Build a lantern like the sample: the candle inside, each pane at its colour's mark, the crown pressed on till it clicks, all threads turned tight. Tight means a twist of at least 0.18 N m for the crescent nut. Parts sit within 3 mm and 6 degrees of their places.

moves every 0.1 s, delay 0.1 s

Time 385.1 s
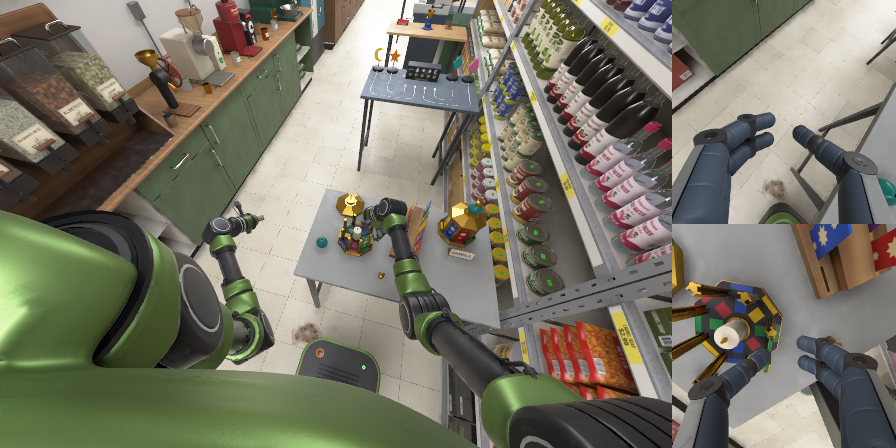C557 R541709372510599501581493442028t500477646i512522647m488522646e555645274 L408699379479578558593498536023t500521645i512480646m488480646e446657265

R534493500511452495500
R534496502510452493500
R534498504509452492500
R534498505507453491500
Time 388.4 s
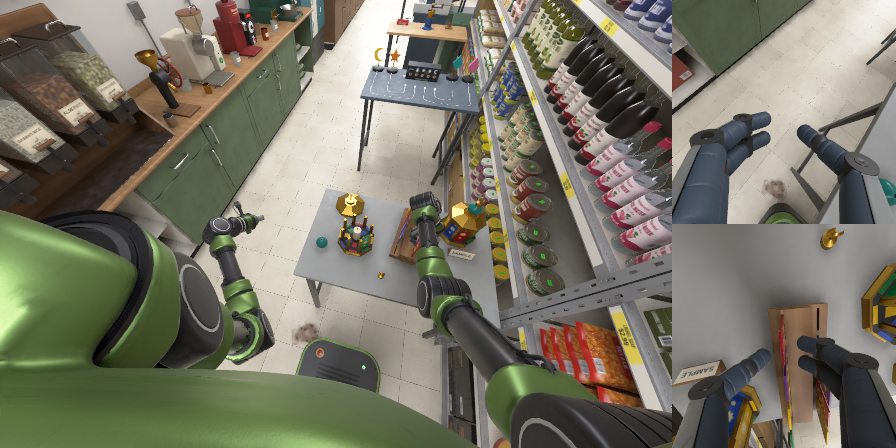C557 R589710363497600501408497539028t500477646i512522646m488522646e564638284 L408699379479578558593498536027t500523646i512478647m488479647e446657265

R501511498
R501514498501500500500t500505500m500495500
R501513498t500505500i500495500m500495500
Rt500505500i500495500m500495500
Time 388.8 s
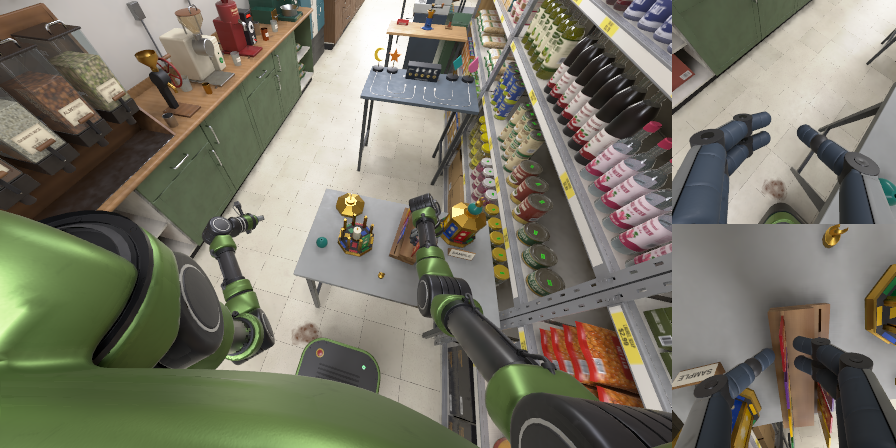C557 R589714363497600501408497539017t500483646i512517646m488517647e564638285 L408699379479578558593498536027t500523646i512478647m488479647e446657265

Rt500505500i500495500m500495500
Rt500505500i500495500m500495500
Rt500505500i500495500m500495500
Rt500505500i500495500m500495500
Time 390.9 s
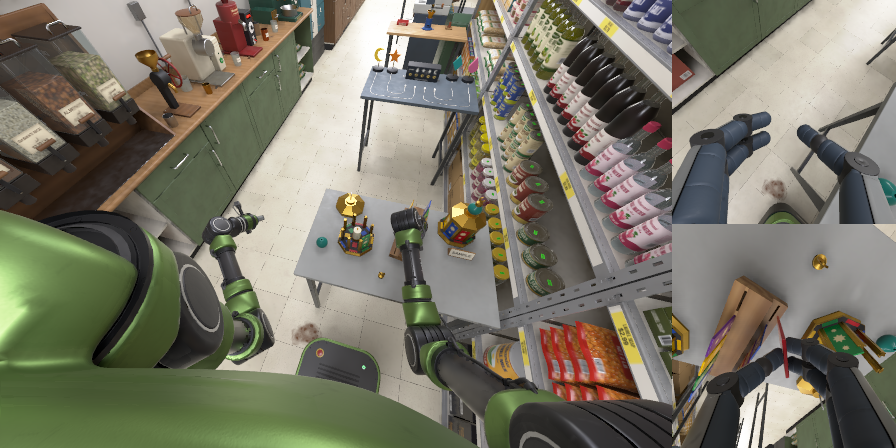C557 R563698362493597522408502461000t500494644i512508646m488507646e555653256 L408699379479578558593498536027t500523646i512478647m488479647e446657265

R445482499491451495500
R445482499487451495500
R447482500483453495500
R450483500481455496500
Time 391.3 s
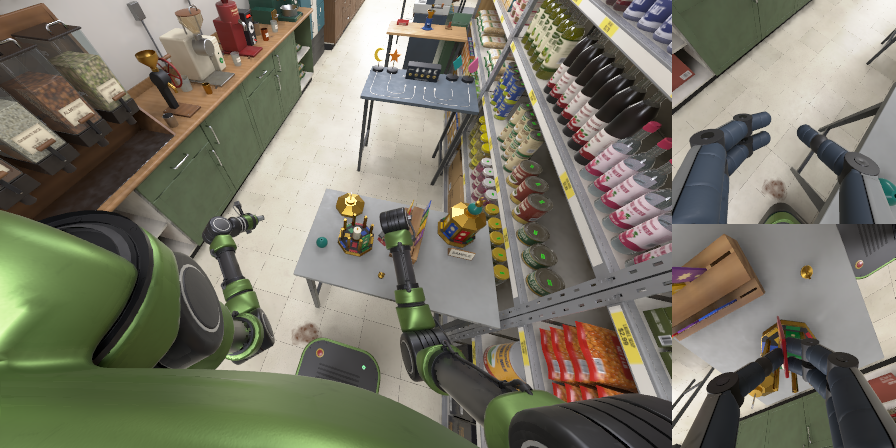C557 R545693361490599508440501420000t500494644i512508646m488507646e552652259 L408699379479578558593498536027t500523646i512478647m488479647e446657265

R459485500482463497500
R469489499486472498500
R482492498491483499500
R491496498
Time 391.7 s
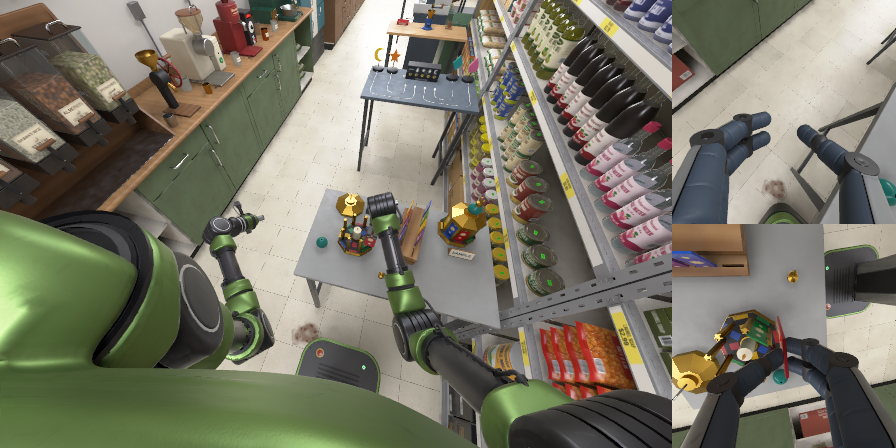C557 R533689360496599487474487404000t500494644i512508646m488507646e549648268 L408699379479579558593498536027t500523646i512478647m488479647e446657265

hold
hold
hold
R501499499
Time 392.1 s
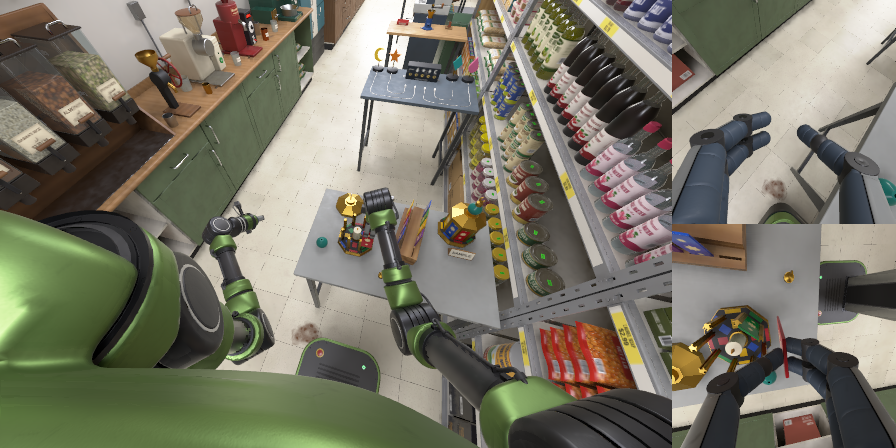C557 R531688360496599484479484404000t500494644i512508646m488507646e548648269 L408699379479578558593498536027t500523646i512478647m488479647e446657265

R500499500
R496499504501500500500
R489499510502500499500
R481499519504500499500
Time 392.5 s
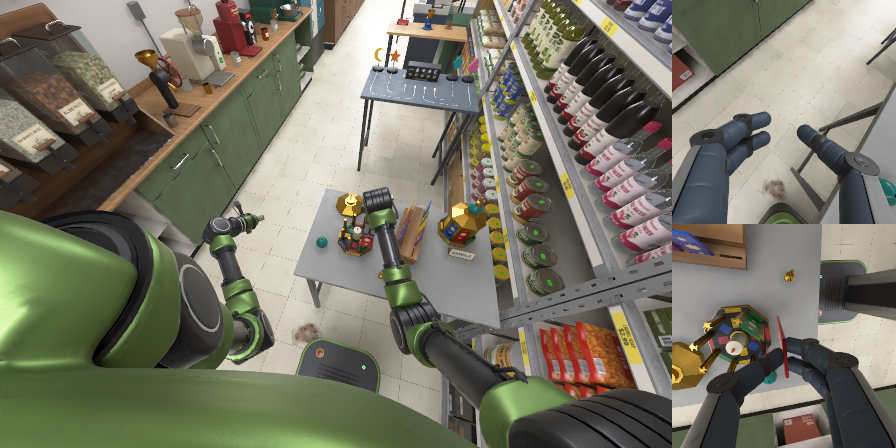C557 R530688361496599485478485404000t500494644i512508646m488507646e548647270 L408699379479578558593498536027t500523646i512478647m488479647e446657265

R474499525505500499500i500466477m500466477
R474501525
R479503520504500500500
R487506513
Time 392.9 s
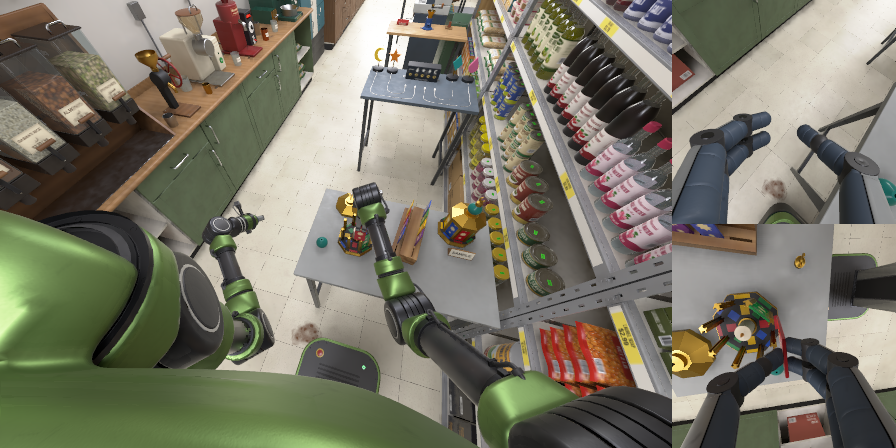C557 R523689369498599489478489403000t500494644i512507646m488507646e544643275 L408699379479579558593498536027t500523646i512478647m488479647e446657265

R493509506
R498511502
R500513499
R500512499
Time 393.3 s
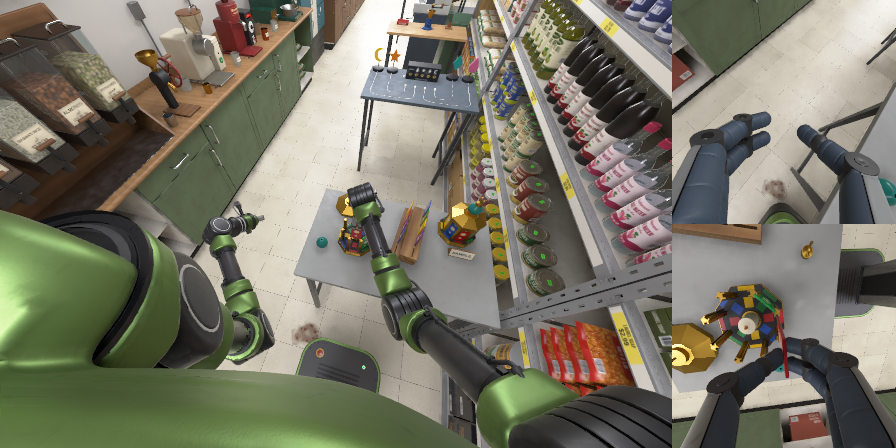C557 R521692371497599490478490403000t500494644i512507646m488507646e543643276 L409699379479578558593498536027t500523646i512478647m488479647e446657265

R500512499
R500509499
R501506499t500536472
R501504498
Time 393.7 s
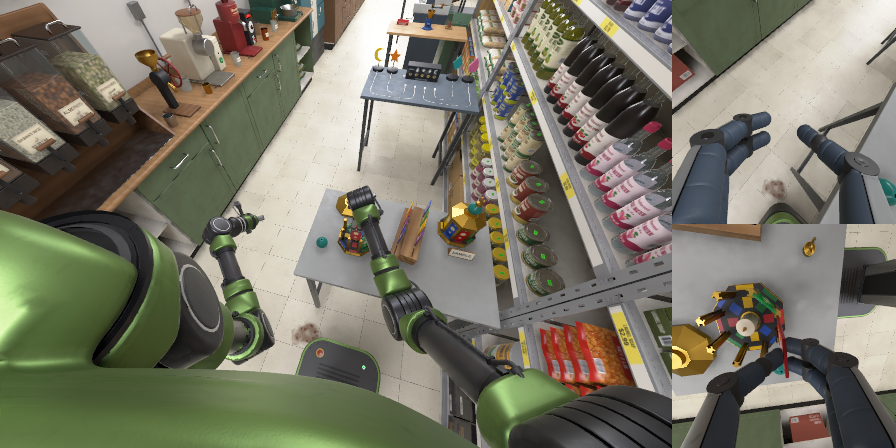C557 R521695371497600490478490403000t500494644i512507646m488507646e543643276 L408699379479579558593498536027t500523646i512478647m488479647e446657265

hold
R501500498
hold
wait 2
R501506499
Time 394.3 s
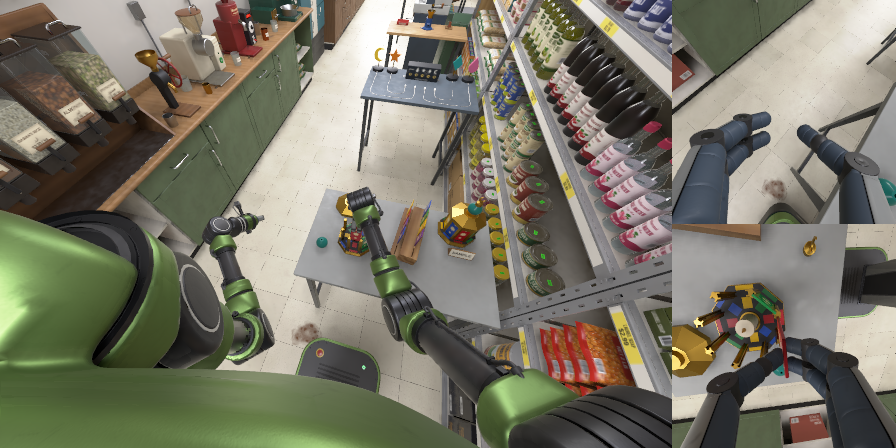C557 R521696371497600490478490403000t500494644i512507646m488507646e543643276 L408699379479579558593498536027t500523646i512478647m488479647e446657265

R501515499
R501529499
R501540499
R501547498
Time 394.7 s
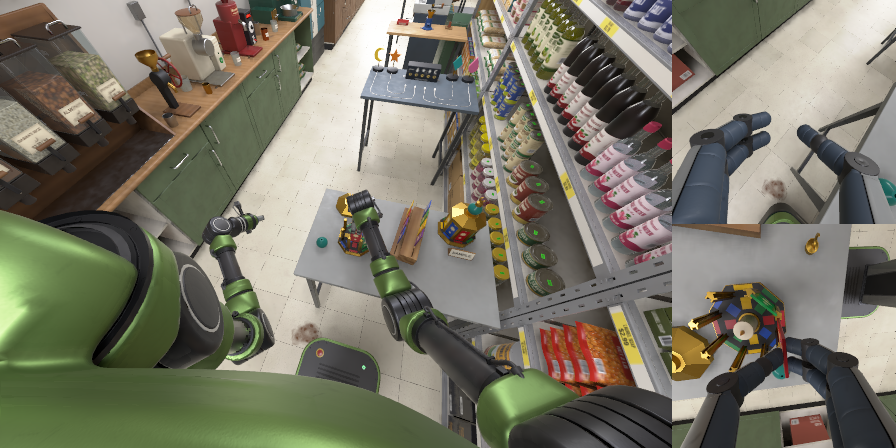C557 R521703371497599490478490403000t500494644i512507646m488507646e543643276 L408699379479578558593498536027t500523646i512478647m488479647e446657265

R501546498
R501536498
R501524498
R501513499
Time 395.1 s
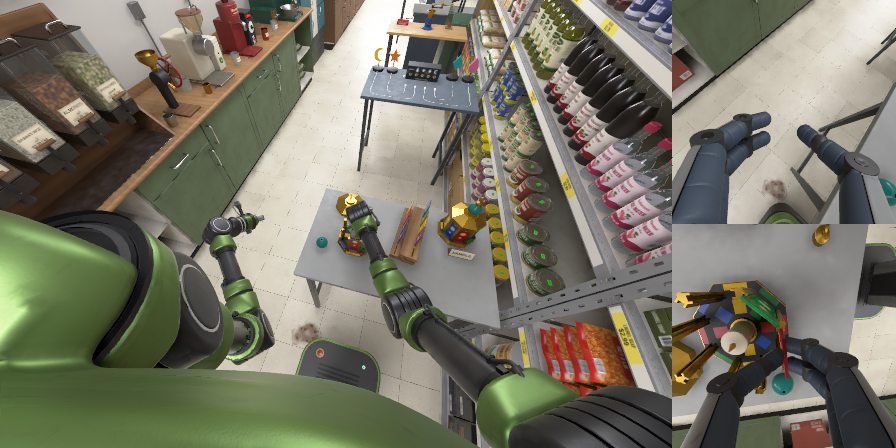C557 R521715371497599490478490403000t500494644i512507646m488507646e543642277 L408699379479579558593498536027t500523646i512478647m488479647e446657265

hold
hold
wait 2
R500500498t500520489i500481490m500481490
R500502498t500499500i500499500m500499500
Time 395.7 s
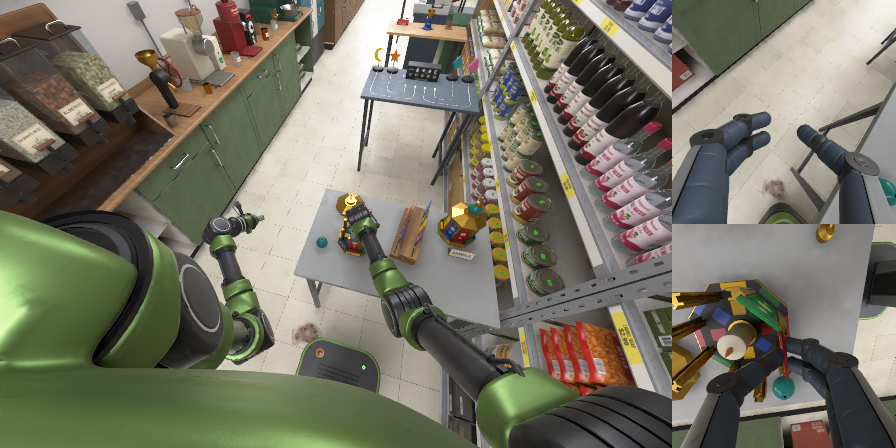C557 R521717371497600490478490403000t500493644i512507646m488507646e543642278 L409699379479578558593498536027t500523646i512478647m488479647e446657265

Rt500499500i500501500m500501500
R501500499t500498500i500503500m500503500
R501494499500501500500t500498499i500503499m500503499
R502488499500503500500t500492500i500508500m500508500
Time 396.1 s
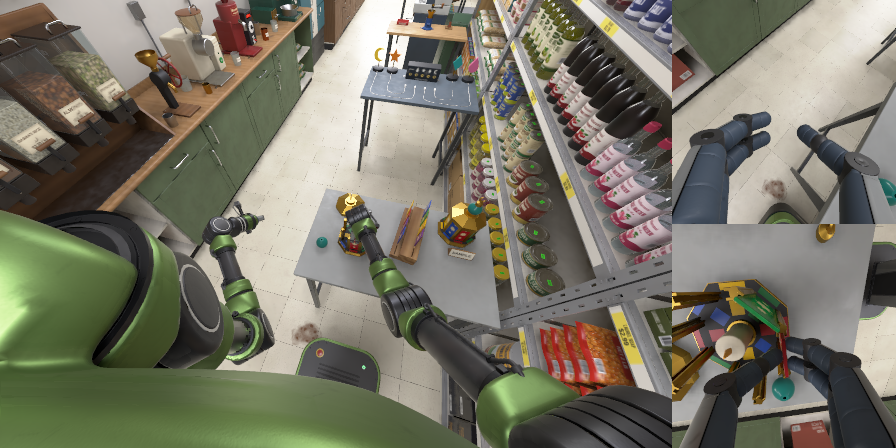C557 R521717371497599490478490403003t500490644i512510646m488510646e543642278 L408699379479578558593498536027t500523646i512478647m488479647e446657265

R504482499499510499500t500487500i500512500m500512500
R506480499498519499500t500489501i500510500
R509483499496530498500i500506500m500506500
R512488499495538498500
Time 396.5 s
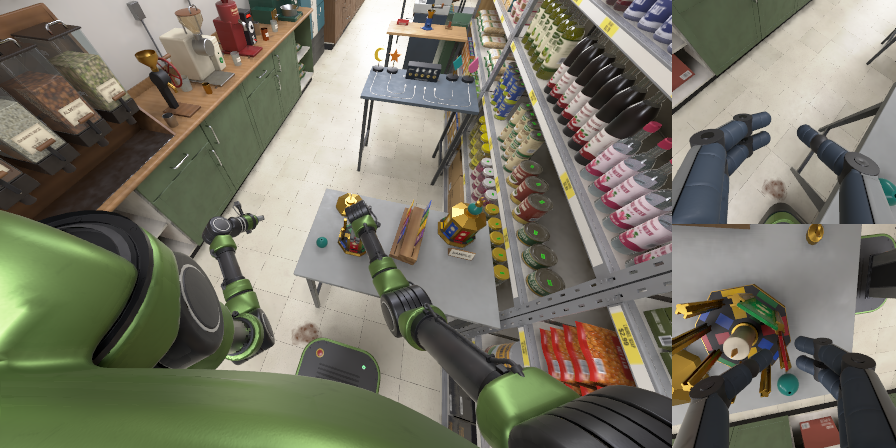C557 R522712371496599489463489408026t500478645i512521646m488521646e542641279 L408699379479578558593498536027t500523646i512478647m488479647e446657265

R514493499494544498500
R516494500494547498500
R517495500494548499500
R517495500494549500500
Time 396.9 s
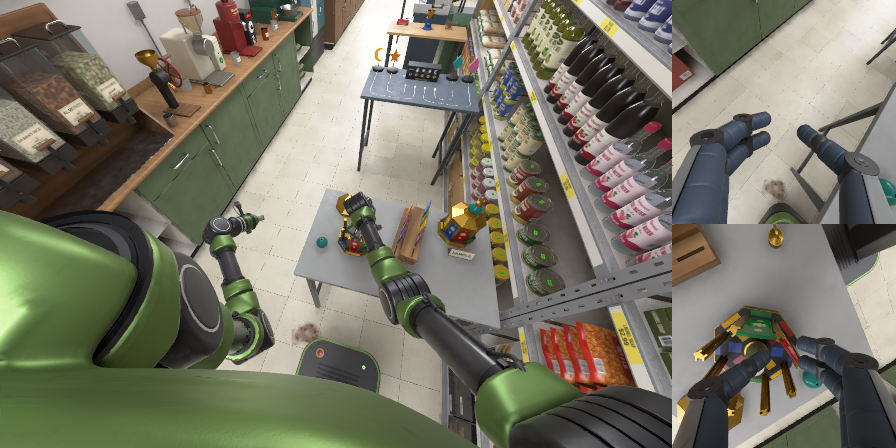C557 R526710371492599485425484436027t500478645i512522646m488522646e541635286 L409699379479578558593498536027t500523646i512478647m488479647e446657265

R517495499494549501500
R516495498493549502500
R516495498494549502500
R517495498494549503500
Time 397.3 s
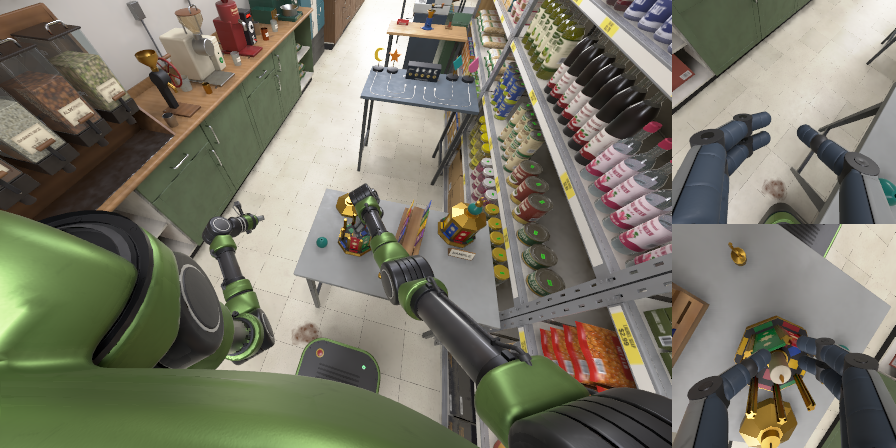C557 R531709371482597485404480483027t500478645i512522646m488522646e542628295 L408699379479578558593498536027t500523646i512478647m488479647e446657265

R517495498495549504500
R517495498495549505500
R517495497496549505500
R517495497496549506500
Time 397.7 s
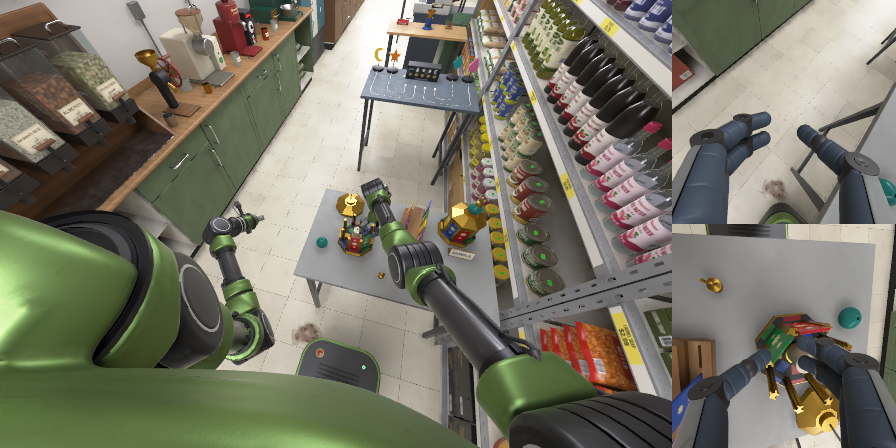C557 R535708371472596493409476534027t500478645i512522646m488522646e547622300 L408699379479578558593498536027t500523646i512478647m488479647e446657264

R517495496497549506500
R516495496498549507500
R516496496499548507500
R516496496500549507500
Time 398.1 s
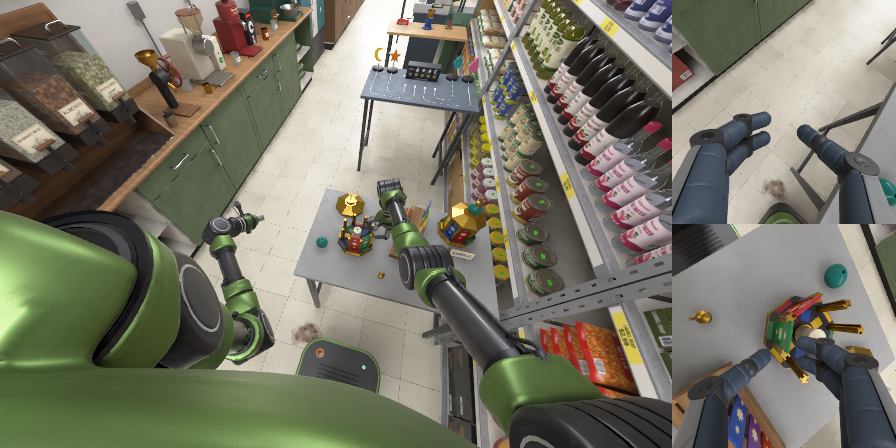C557 R540707371465594507440472575027t500478645i512522646m488522646e553627297 L408699379479579558593498536027t500523646i512478647m488479647e446657264

R516496497501549507500
R515496496502549507500
R515495496502549506500
R515495496503549506500
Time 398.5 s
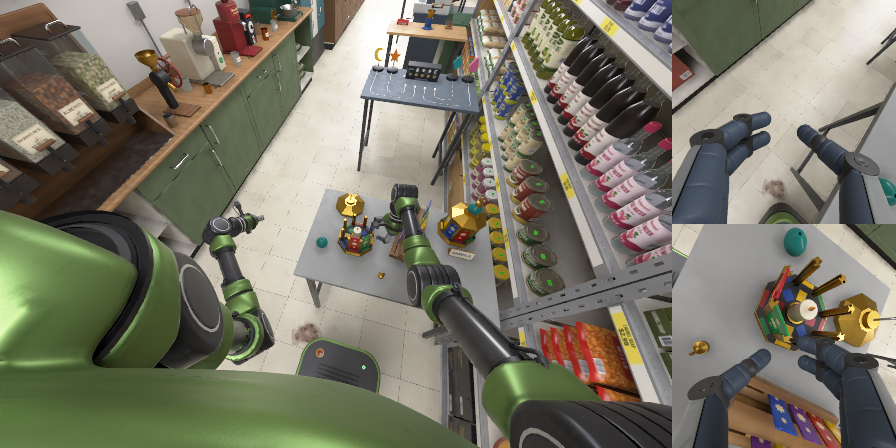C557 R544706371468591527488468594027t500478645i512522646m488522646e558636287 L408699379479578558593498536027t500523646i512478647m488479647e446657265

R514495496504549506500
R514496497505549505500
R513496497505549505500
R512496497505547504500
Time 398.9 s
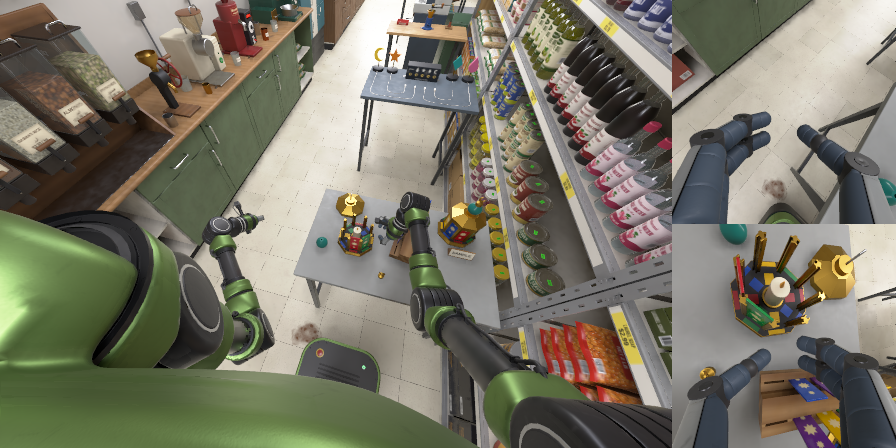C557 R549705372482588544537465586027t500478645i512522646m488522646e560644276 L408699379479578558593498536027t500523646i512478647m488479647e446657265

R510497497504539503500
R508498497504529502500
R505498498503518501500
hold
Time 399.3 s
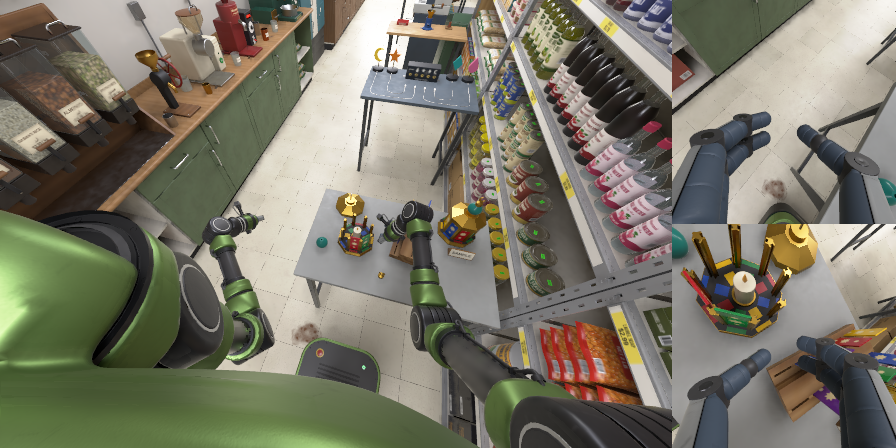C557 R552704372497586551566463565027t500478645i512522646m488522646e560649268 L408699379479578558593498536027t500523646i512478647m488479647e446657265

R501499499
hold
hold
hold
B502499500
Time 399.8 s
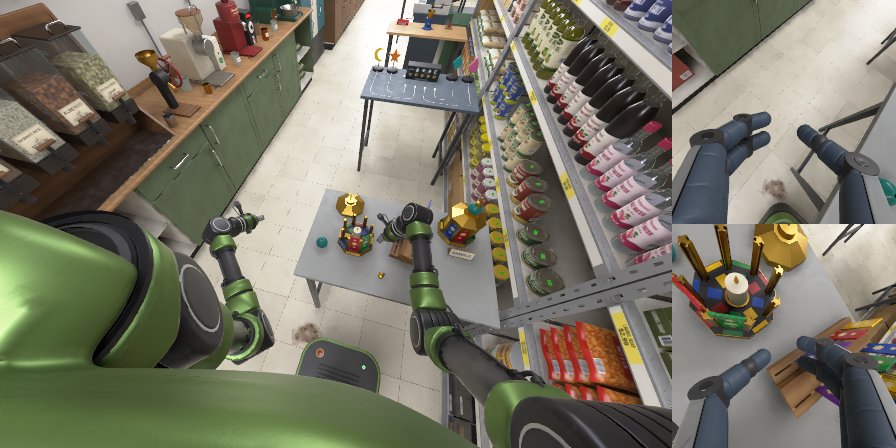C557 R552704371499585552568463563027t500478645i512522646m488522646e560649267 L408699379479578558593498536027t500523646i512478647m488479647e446657265

B509494500
B519488500
B530481500
R505502502499500501500 B539476500
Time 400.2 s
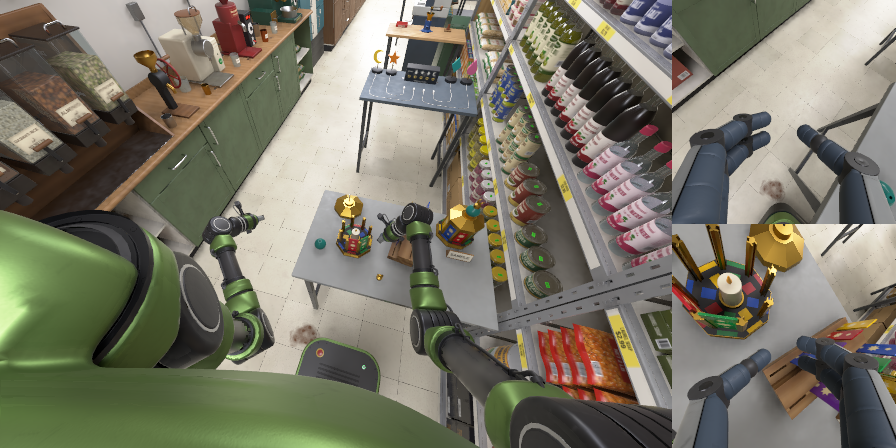C557 R553703373499585553568462563027t500478645i512522646m488522646e562649269 L410699381480578559593497536027t500523646i512478647m488479647e448657267

B546471500
B551468500
B554466500
B555466500
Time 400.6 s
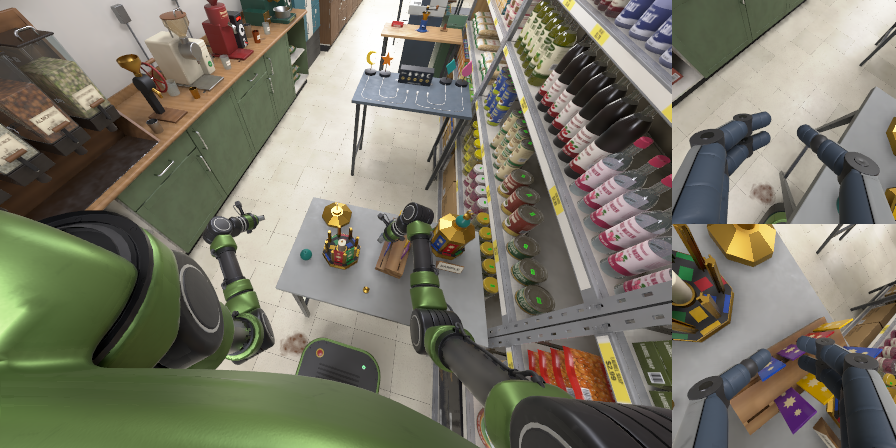C557 R552704372498586552568463563027t500478645i512522646m488522646e560649267 L408699379479579558593498536027t500523646i512478647m488479647e446657265

B554467500
B552468500
B547471500
B541474500
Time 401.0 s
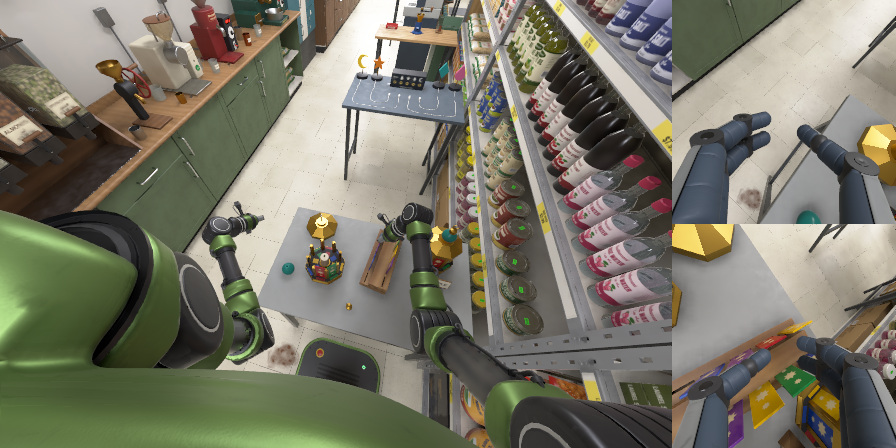C557 R552704371498586552568463563027t500478645i512522646m488522646e559649266 L408699379479579558593498536027t500523646i512478647m488479647e446657264

B532480500
B523486500
B512493500
hold
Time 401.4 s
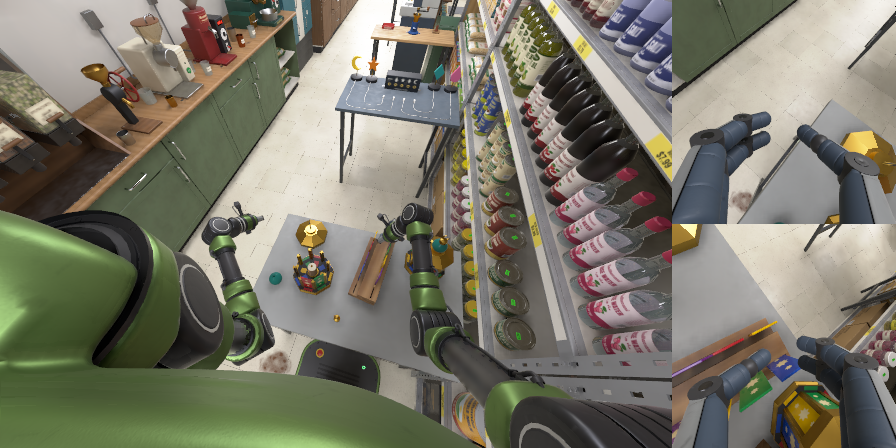C558 R551704370498586552568464563027t500478645i512522646m488522646e558649265 L407699378479579558593498536027t500523646i512478647m488479647e444657263

hold
hold
hold
hold
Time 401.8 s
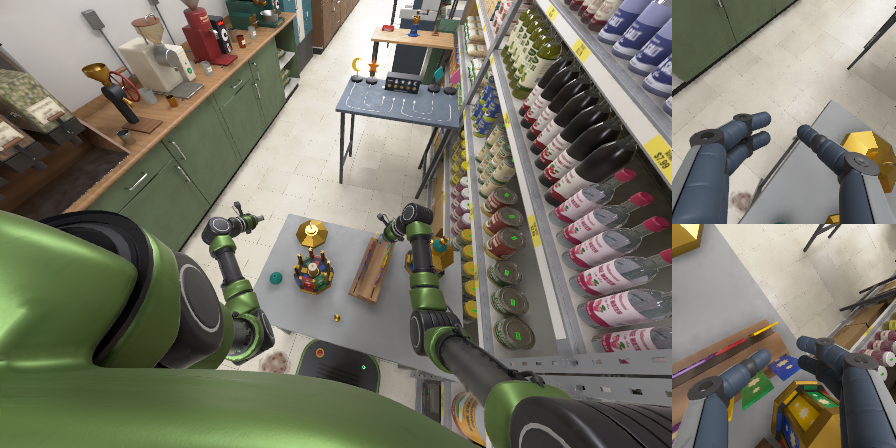C557 R552704372498585552568463563027t500478645i512522646m488522646e561649268 L409699380480578559593498536027t500523646i512478647m488479647e447657266

hold
hold
R500499498
hold
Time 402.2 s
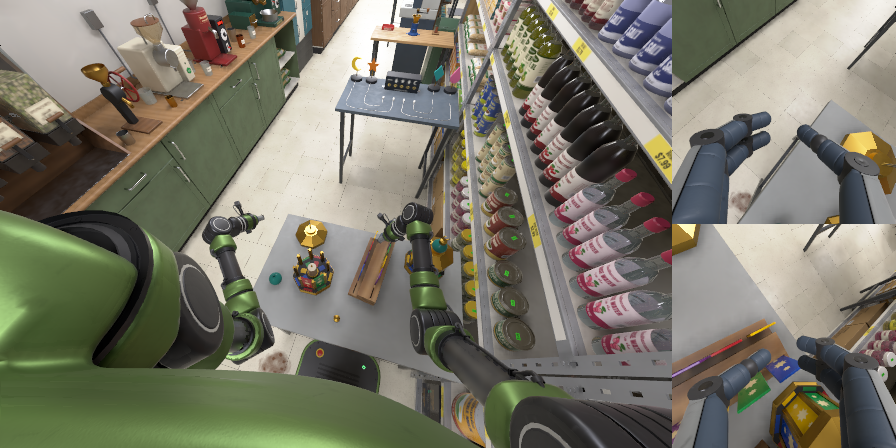C557 R552704371498586552568463563027t500478645i512522646m488522646e559649267 L408699379479579558593498536027t500523646i512478647m488479647e446657264

hold
hold
hold
hold
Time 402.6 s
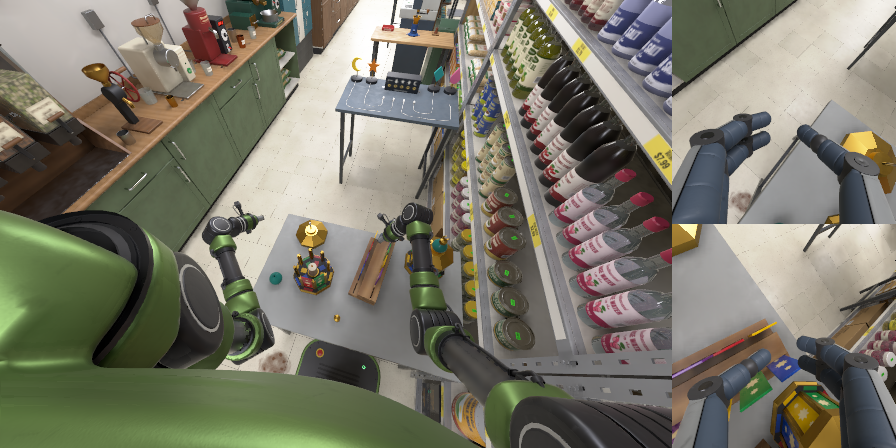C557 R552704372498586552568463563027t500478645i512522646m488522646e560649267 L408699379479578558593498536027t500523646i512478647m488479647e446657265

R502500499498505500500
R503500499495510500500
R506500499490520501500
R508501499486529502500
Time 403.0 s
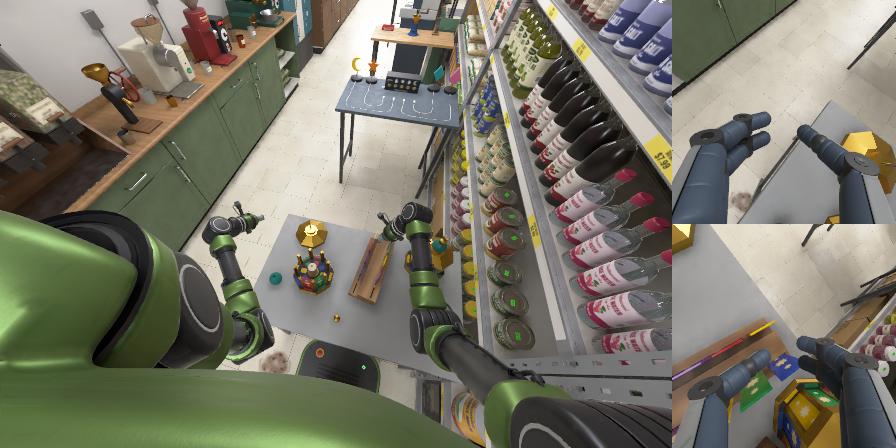C557 R553704372503588548573466559027t500478645i512522646m488522646e560648268 L408699379479578558593498536027t500523646i512478647m488479647e446657265

R511502500483536504500
R512503500482540507500
R513503500482542509500
R514502500483543511500
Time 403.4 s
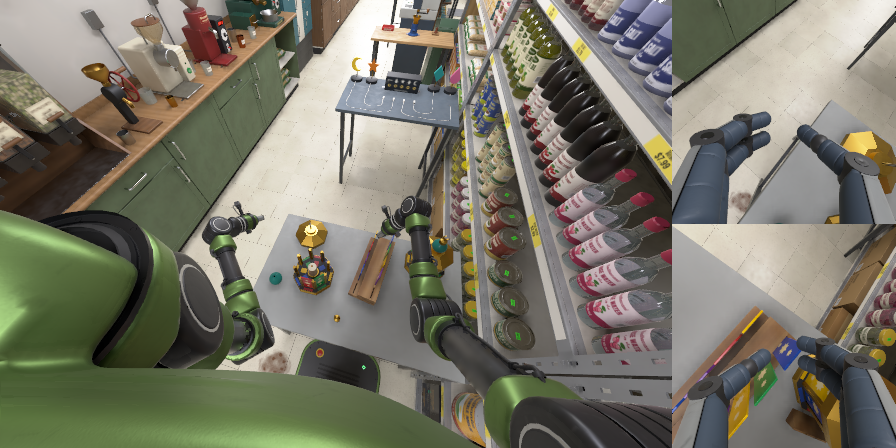C557 R556706371513595528593479530027t500478645i512522646m488522646e560645275 L408699379479579558593498536027t500523646i512478647m488479647e446657265

R514502500485544513500
R514502499486544515500
R513505499489542516500
R513507498491538515500
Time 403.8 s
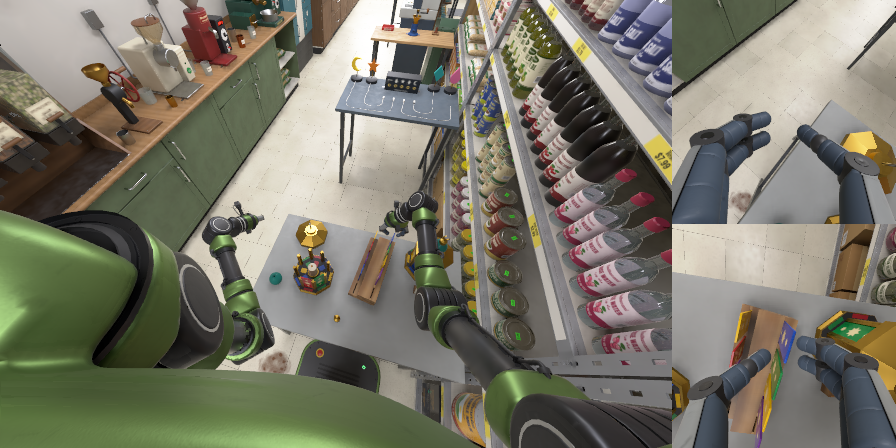C557 R560707371507600507599494487027t500478645i512522646m488522646e564642279 L408699379479578558593498536027t500523646i512478647m488479647e446657265

R510509499495528512500
R507509499497519508500
R503507499
hold
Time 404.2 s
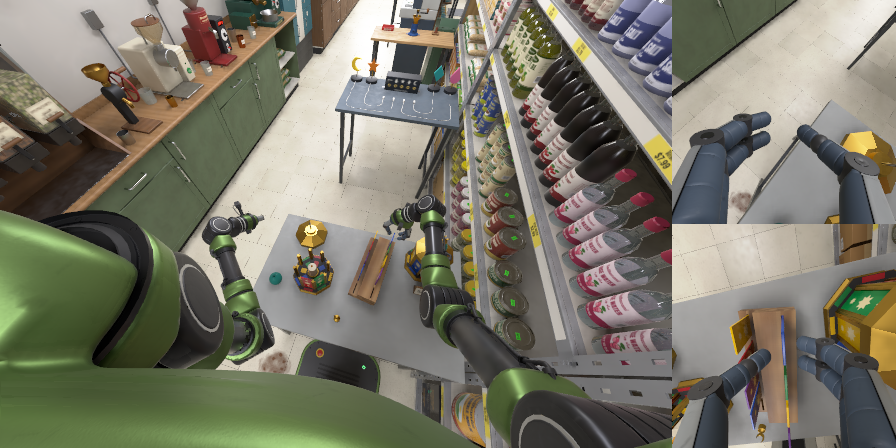C557 R562710371497600501592503462027t500478645i512522646m488522646e566642279 L408699379479578558593498536027t500523646i512478647m488479647e446657265

hold
hold
hold
R500506498t500504500i500496500m500495500
R500512498
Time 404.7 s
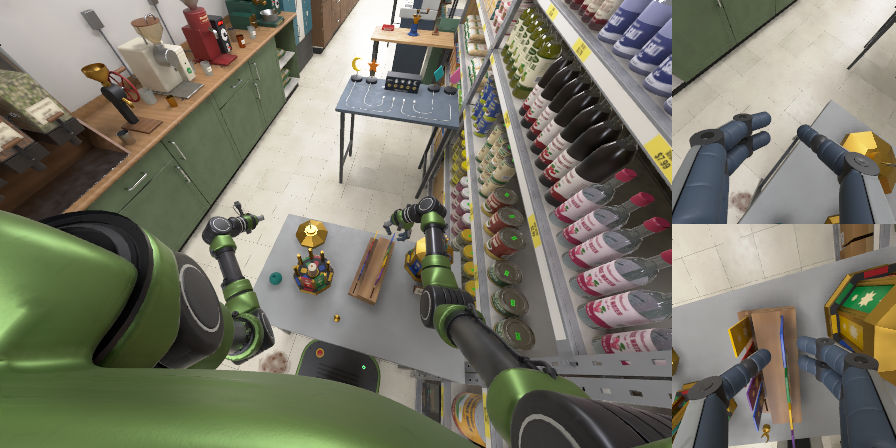C557 R562710371497600501592503461027t500478645i512522646m488522646e566642279 L408699379479578558593498536027t500523646i512478647m488479647e446657265

R499515498t500504500i500496500
R499513499t500504500i500496500m500495500
Rt500504500i500496500m500495500
Rt500504500i500496500m500495500
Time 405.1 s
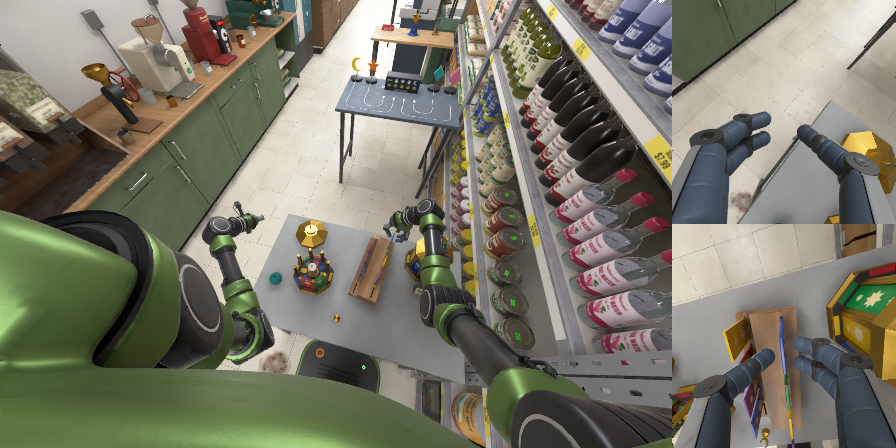C557 R562715371497600501592503461016t500483645i512517646m488516647e566641280 L408699379479578558593498536027t500523646i512478647m488479647e446657265

Rt500504500i500496500m500495500
Rt500504500i500496500m500495500
Rt500504500i500496500m500495500
Rt500504500i500495500m500495500
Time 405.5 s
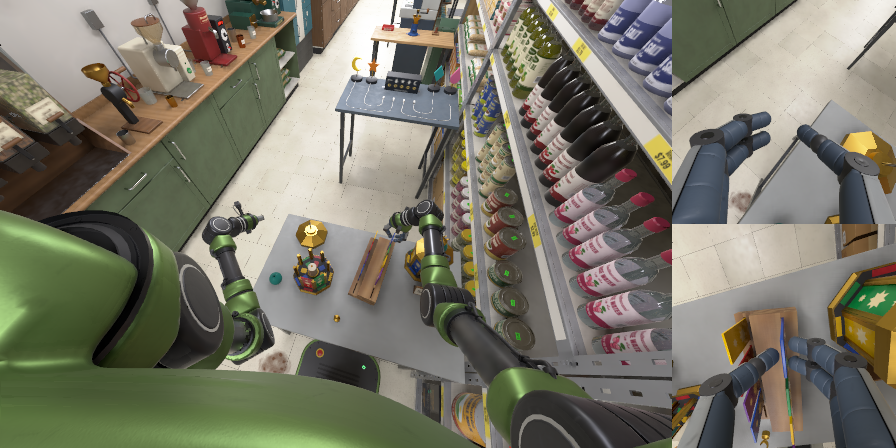C557 R562715371497600501592503461006t500488645i512512646m488510647e566641280 L408699379479578558593498536027t500523646i512478647m488479647e446657265

Rt500504500i500495500m500495500
R501499498t500499500i500495500m500499500
R501496498i500495500
R501492498t500517492i500488495m500486494
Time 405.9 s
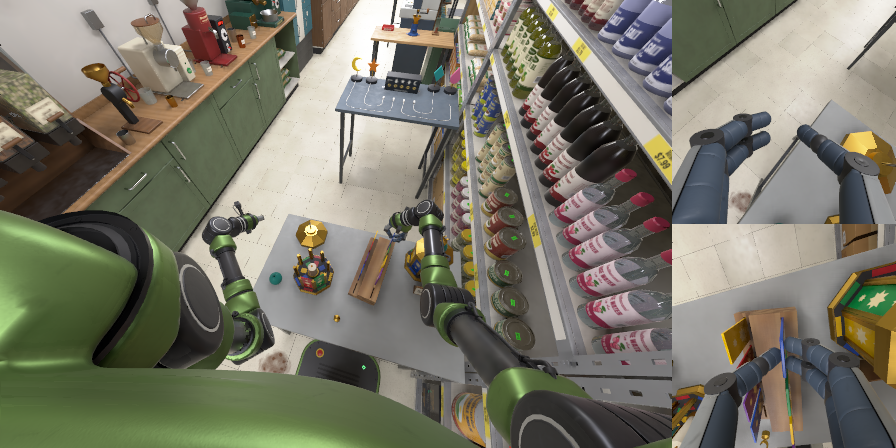C557 R562715371497600501592503461002t500489646i512508647m488508647e566641280 L408699379479578558593498536027t500523646i512478647m488479647e446657265

R500486498501500500500t500533479i500478486m500474485
R498479498502499500500t500541467i500469478m500466477
R492467496506495499500t500539468
R483455494510490497500t500538470
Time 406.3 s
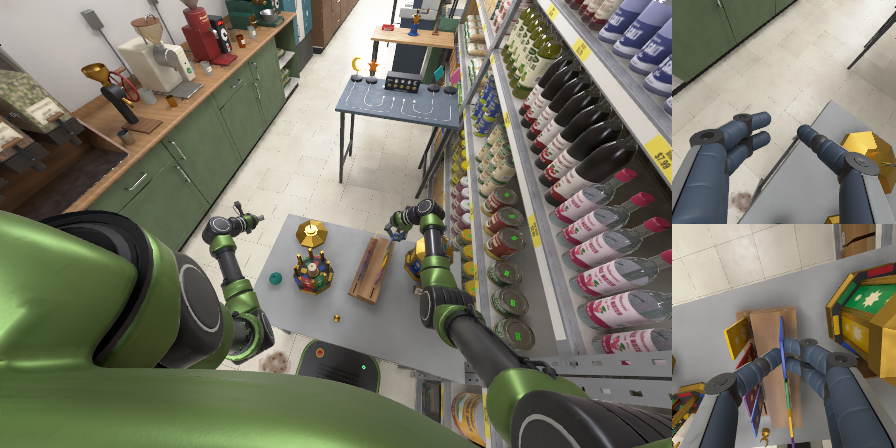C557 R562711371497600502592504462000t500492644i512506646m488506646e566643277 L408699379479578558593498536027t500523646i512478647m488479647e446657265

R470446490517483495500t500537471
R459443486521477493500t500536472m500466477
R446451482521473492500
R436464480518471492500
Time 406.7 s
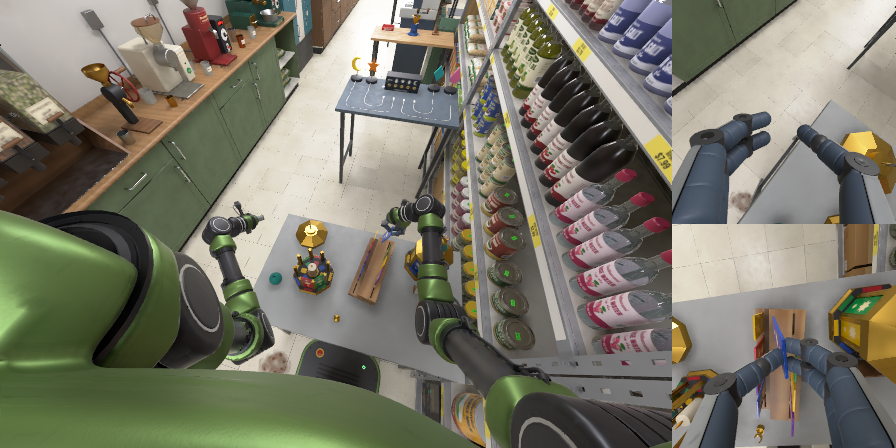C557 R553695369500598519598504479000t500493643i512507646m488506646e561649267 L408699379479578558593498536027t500523646i512478647m488479647e446657265

R428479479512471492500
R423490480505471491500
R419495480497471490500
R418498480490471488500
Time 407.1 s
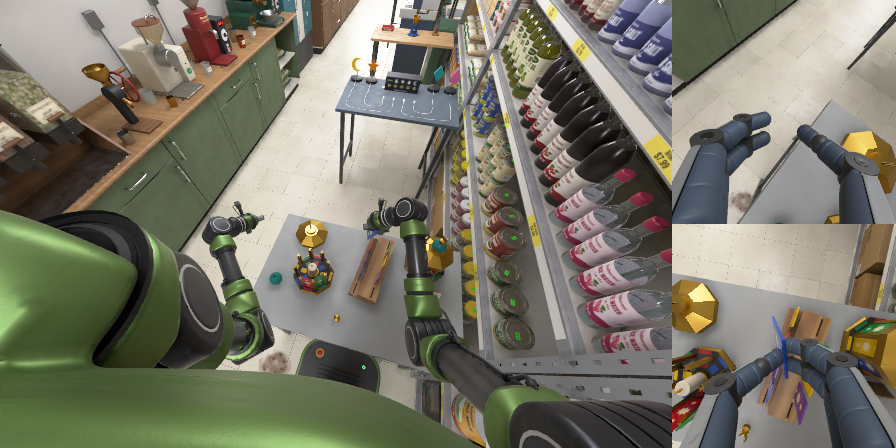C557 R531689363501595532599495510000t500493643i512507646m488506646e554651263 L408699379479578558593498536027t500523646i512478647m488479647e446657265

R419498480484472487500
R423499481481473486500
R436498484482477487500
R451498488485482490500
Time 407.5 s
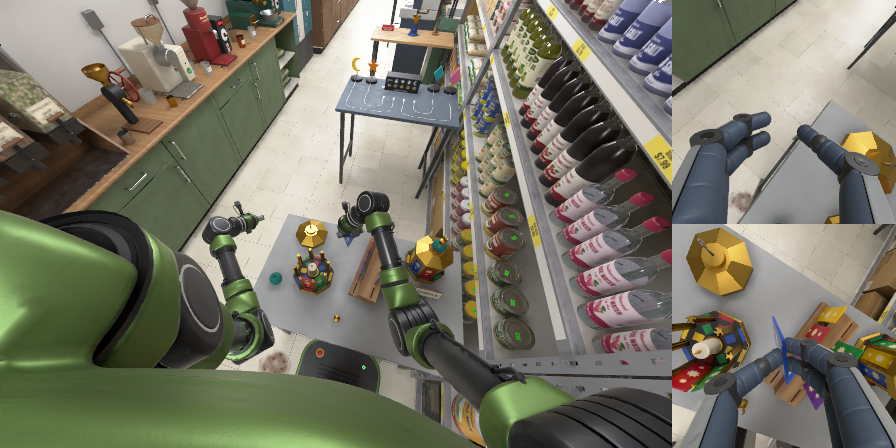C557 R507689357508598518591486540000t500493643i512507646m488506646e542644273 L408699379479579558593498536027t500523646i512478647m488479647e446657265

R471498492490489494500
R486498495
R496498496498498499500
hold
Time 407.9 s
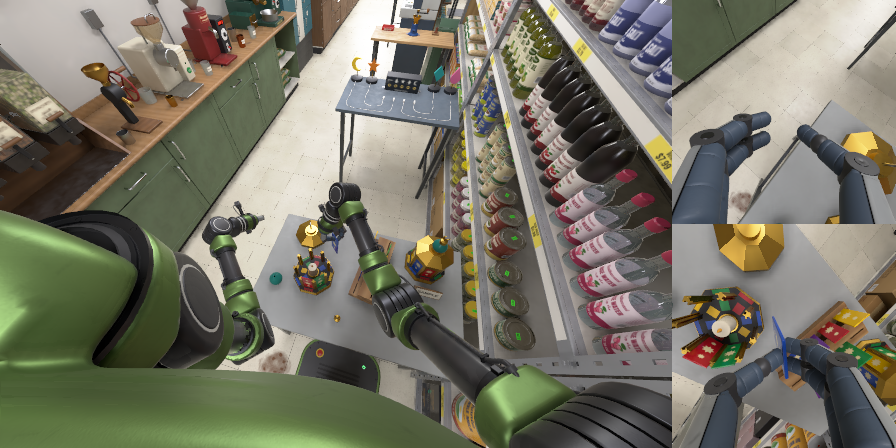C557 R498688354513599509584484552000t500493643i512507646m488506646e537640278 L409699379479579558593498536027t500523646i512478647m488479647e447657264

R501499498
Rt500536473i500468478m500465476
R499500499
R492499496
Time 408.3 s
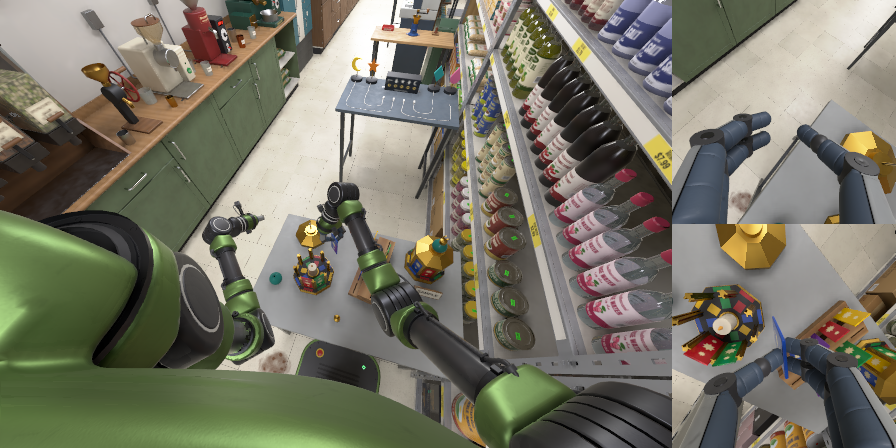C557 R497688354514599508583484553000t500493643i512506646m488506646e537640279 L409699379479578558593498536027t500523646i512478647m488479647e446657265

R484499491500500499500
R477500487
R473502484500499498500
R478505487
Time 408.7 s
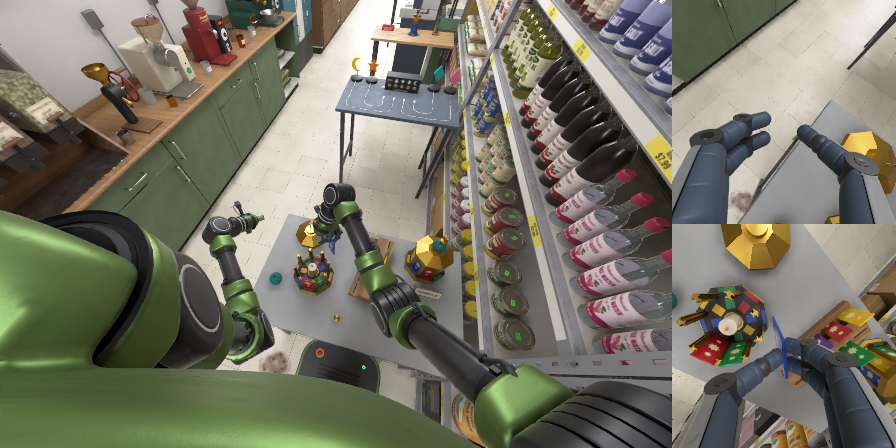C557 R493688352514599508583483553000t500493643i512506646m488506646e534640277 L409699379479578558593498536027t500523646i512478647m488479647e446657265

R484509490
R492512495
R497513497
R500513498
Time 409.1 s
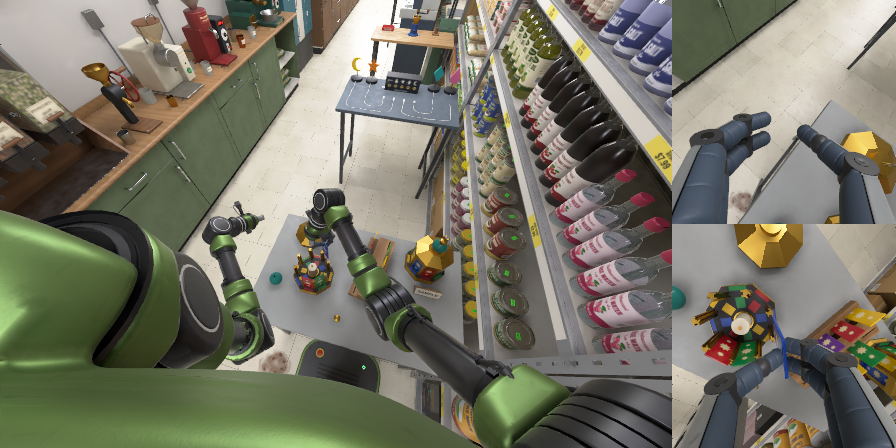C557 R488691349516598508583482553000t500493643i512506646m488506646e533640277 L409699379479579558593498536027t500523646i512478647m488479647e447657265

R501512498
R501510498t500535474i500467477m500465475
R501508499
hold
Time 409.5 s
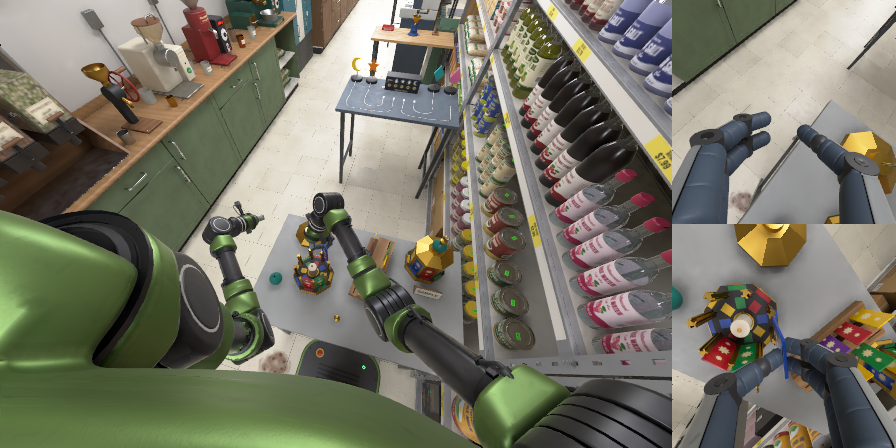C557 R487695349516598508583482553000t500493643i512506646m488506646e533640276 L409699379479578558593498536027t500523646i512478647m488479647e446657265

hold
hold
hold
R501506498
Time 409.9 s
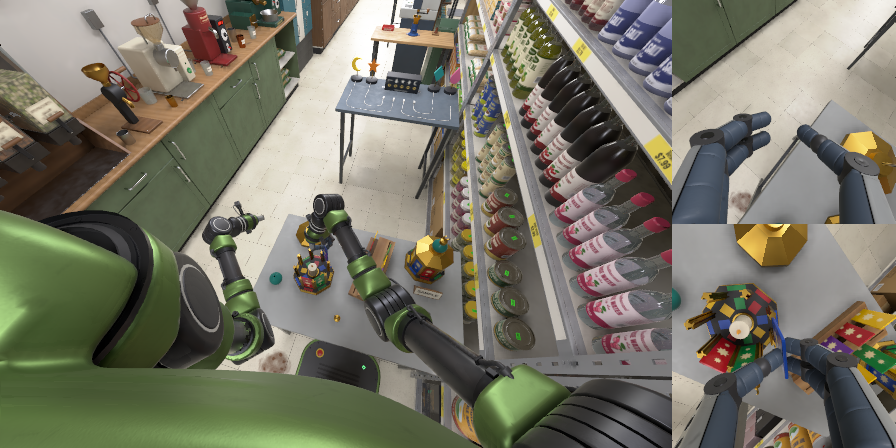C557 R487696349515598508583482553000t500493643i512506646m488506646e533640276 L409699379479579558593498536027t500523646i512478647m488479647e446657265

R501515498
R501530498
R501541499
R501546499
